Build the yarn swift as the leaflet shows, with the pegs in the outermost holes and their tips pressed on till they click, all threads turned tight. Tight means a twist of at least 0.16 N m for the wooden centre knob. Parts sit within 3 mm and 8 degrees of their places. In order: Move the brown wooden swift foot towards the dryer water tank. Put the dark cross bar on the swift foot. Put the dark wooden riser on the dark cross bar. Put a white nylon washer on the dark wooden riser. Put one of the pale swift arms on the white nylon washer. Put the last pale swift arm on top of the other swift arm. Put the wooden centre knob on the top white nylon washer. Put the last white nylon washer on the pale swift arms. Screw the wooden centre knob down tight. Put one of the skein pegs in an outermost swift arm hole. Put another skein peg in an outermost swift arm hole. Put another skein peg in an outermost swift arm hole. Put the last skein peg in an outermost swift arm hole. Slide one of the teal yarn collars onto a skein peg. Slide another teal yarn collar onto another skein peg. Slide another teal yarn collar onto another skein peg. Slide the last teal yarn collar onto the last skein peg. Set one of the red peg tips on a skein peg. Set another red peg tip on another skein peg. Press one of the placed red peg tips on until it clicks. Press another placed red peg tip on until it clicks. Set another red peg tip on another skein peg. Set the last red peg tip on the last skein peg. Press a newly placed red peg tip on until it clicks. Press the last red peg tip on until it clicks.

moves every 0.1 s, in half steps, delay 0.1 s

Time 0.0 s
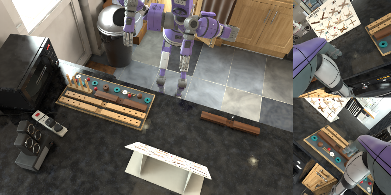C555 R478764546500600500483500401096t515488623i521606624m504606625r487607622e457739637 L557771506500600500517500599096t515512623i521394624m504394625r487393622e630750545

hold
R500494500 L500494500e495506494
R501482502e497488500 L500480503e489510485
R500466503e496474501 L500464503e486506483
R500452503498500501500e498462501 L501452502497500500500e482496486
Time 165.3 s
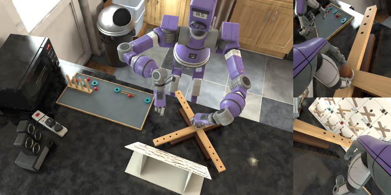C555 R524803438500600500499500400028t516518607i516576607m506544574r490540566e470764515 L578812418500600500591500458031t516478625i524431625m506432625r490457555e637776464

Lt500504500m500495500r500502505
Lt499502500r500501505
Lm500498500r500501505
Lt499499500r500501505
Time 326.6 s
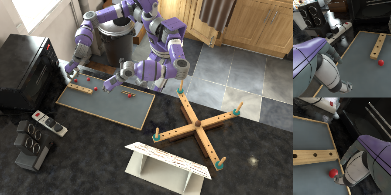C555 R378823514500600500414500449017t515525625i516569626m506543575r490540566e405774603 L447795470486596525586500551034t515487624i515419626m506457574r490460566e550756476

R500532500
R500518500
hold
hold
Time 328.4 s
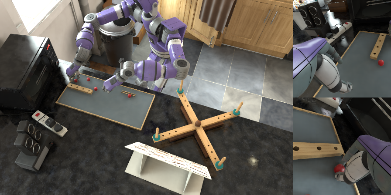C555 R378830514500600500414500449006t515532624i516563625m506544569r490540561e406777603 L447795470486596525586500551034t515487624i515419626m506457574r490460566e550756476

R500492500m500500497r500501497 L490506510499500498500t499492500i500508500
R500482500 L479512522496500498500t500498500i501502500
R501470512500496500500t502514496m500500497r500501498 L462522540493500497500t501492499i501508499m500500499r500500499
R501460529500494500500 L448530555492500496500t500497500i500505500m500500501r500500501
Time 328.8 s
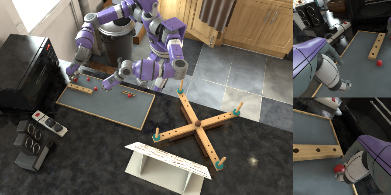C555 R378828514500600500414500449006t515532624i516563625m506544566r490541558e406777603 L444796473487596523586500551026t515482625i515424626m506457574r490460566e547756475

R500454552500490500500m500501497r500501499e479472557 L438534564491500494500t500496500
R500454569502484499500 L435536567491500494500t500497500i500503500m500500501r500500501e419496504
R503458579502482499500 L436536566489500495500t500496499i500505499e414496510
R504456584500482500500r499501499 L436534566489500495500t501489498i501512497m500500497r500500497e415500515
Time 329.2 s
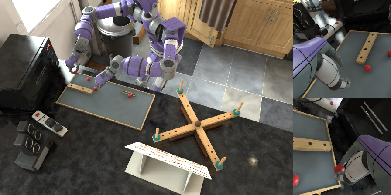C555 R379818527500600500419500441007t515532624i516563625m506545563r490542557e402771615 L430804487491598516586500551019t515477624i515430625m506457575r490460566e532756475

R504458588502482499500 L435538567491498494500t500501500i500501500m500499500r500501500e409506521
R505458585502482499500 L436536566489498495500t500495499i500505499m500500499r500500499e409504528
R504462581500482497500 L436538566489500495500t499504501i499494501m500500502r500500501
R502464575500482497500 L436534566489500495500i499496501m500500501
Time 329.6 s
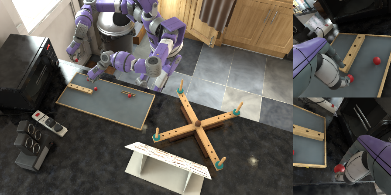C555 R380809545499600500428499430007t515532624i516563625m506545563r489543556e401767636 L416813502495600508586500551011t515473623i516435624m506457573r490460565e512757480

R502472558502486499500 L438536564491500494500r500500501
R501480539500492500500 L443532558491500494500
R501492519 L457526543493500497500e442506542
R501498504 L474516529494500499500
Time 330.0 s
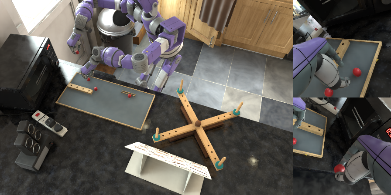C555 R380803557499600500434499425007t515532624i516563625m506545563r489543556e403765650 L403820515500600502586499551017t515475624i515431626m506457574r490460566e493760490

R502500499502500499500 L487504512
hold
hold
hold
L500516500
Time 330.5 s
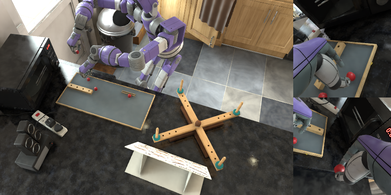C555 R380803557500600500434500424007t515532624i516563625m506545563r489543556e404765650 L400821517500600500586500551017t515475624i515431626m506457574r490460566e488760494

L500532500
L499532498
L500524500
L500522500
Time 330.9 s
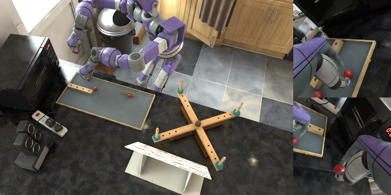C555 R380803557500600500434500424007t515532624i516563625m506545563r489543556e404765650 L400826517500600500586500551017t515475624i515431626m506457574r490460566e488764495

L500520500
hold
L500504500
hold
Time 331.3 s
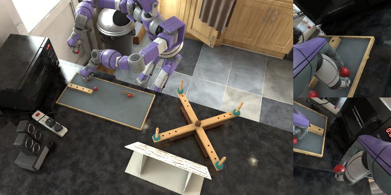C555 R380803557500600500434500424007t515532624i516563625m506545563r489543556e404765650 L400830517500600500586500551017t515475624i515431626m506457574r490460566e487766495

Lt500495500i500506500
hold
Li500506500
Lt500496500i501506500
Li501506500
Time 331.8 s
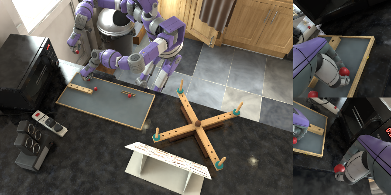C555 R380803557500600500434500424007t515532624i516563625m506545563r489543556e404765650 L400830517500600500586500551010t515471624i515436626m506457574r490460566e487766495

Li500504499
Lt501492498i501509497m500500498r500500498
Lt501486496i502513495m500500497r500500497
Li502513495m500500497
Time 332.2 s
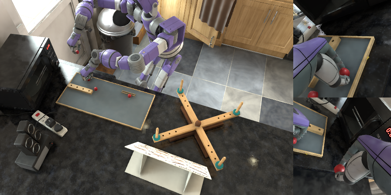C555 R380803557500600500434500424007t515532624i516563625m506545563r489543556e404765650 L400830517500600500586500551009t515471625i515438626m506456574r490460566e487766495

Lt501484495i502515495m500500497r500500497
Lm500500497r500500497
Lm500500497
Lt502486496m500500497r500500497
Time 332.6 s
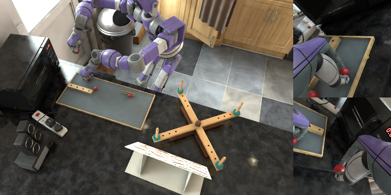C555 R380803557500600500434500424007t515532624i516563625m506545563r489543556e404765650 L400830517500600500586500551007t515469624i515439625m506456570r490460562e487766495

L506496495
L513490488m500500497r500499497
L528478477
L545468463e547474463
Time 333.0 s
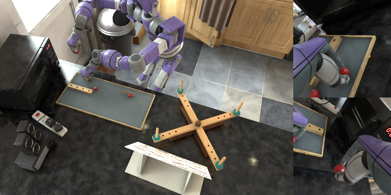C555 R380803557500600500434500424007t515532624i516563625m506545563r489543556e404765650 L402829516500600500586500551007t516469624i515439626m506456567r490459559e489765493

L555460453500502500500m500500497r500499498e558468458
L560458449e568470458
L563456447502502499500e575474461
L561454448e574474466
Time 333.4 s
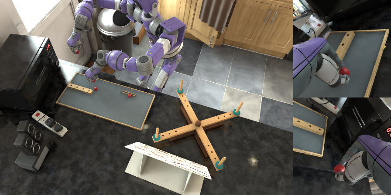C555 R380803557500600500434500424007t515532624i516563625m506545563r489543556e404765650 L413821506499600500586501551007t516469624i515439626m507456564r490458556e501760485

L561458448e575478471
L563456447e580480474
L560454449500502500500e578480481
R500500500 L558460451e574482486
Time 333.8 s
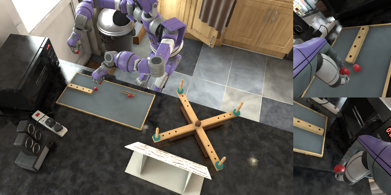C555 R380803557500600500434500424007t515532624i516563625m506545563r489543556e403765650 L427811495499600500587501550007t516469624i515439626m507456563r490458556e519755478

L547466459e560488491
L533476471
L520486483
hold
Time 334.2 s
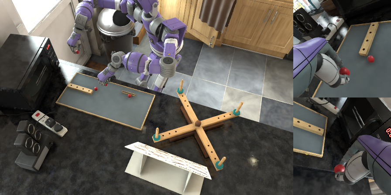C555 R380803557500600500434500424007t515532624i516563625m506545563r489543556e404765650 L437804486499600500587501549007t516469624i515439626m507456563r490458556e532752476

hold
hold
B500501503
B500504510
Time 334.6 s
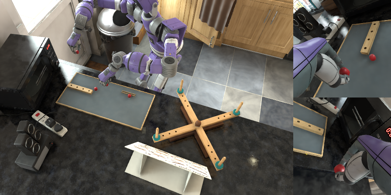C555 R380803557500600500434500425007t515532624i516563625m506545563r489543556e404765650 L438803485499600500587500549007t516469624i515439626m507456563r490458556e533752476

B501508519
B501512530
B501516539
Lt500485496m500499499r500499500 B501520548
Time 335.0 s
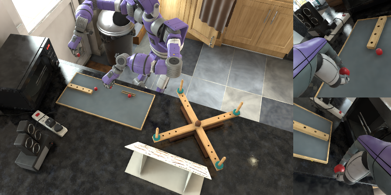C555 R384803547500600500439500421007t515532624i516563625m506545563r489543556e403765641 L446803478500600500584500554007t516469624i515439626m507456563r490458556e542752474

B501523557
Rt503514496 B501525564
B501527569
B501529573
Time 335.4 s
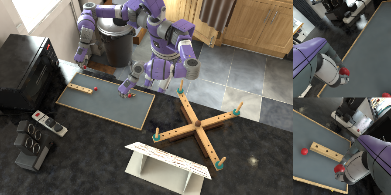C555 R401803517500600500453500412007t515532624i516563625m506545563r489543556e403765613 L474803460499600500574500567008t515469624i515439626m507455562r490457556e568752472

B501531577
B501531577
B501532580
B501531579
